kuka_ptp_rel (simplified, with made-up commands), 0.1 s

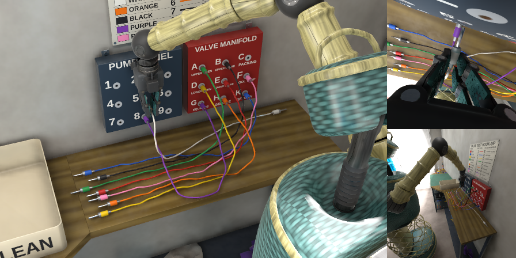R joints 135 -1 29 85 -24 -56 46, 804 41 1011, 1 0 -100, -16 -99 0, 14. Torso joints 589. Base. Camera -369 601 2007, 65 -40 -64, -52 -86 1

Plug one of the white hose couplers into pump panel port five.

PTP_REL {A1 -0.21, A2 -0.02, A3 -0.05, A4 -0.34, A5 -0.01, A6 -0.11, A7 -0.14}
GRIP(0.3)
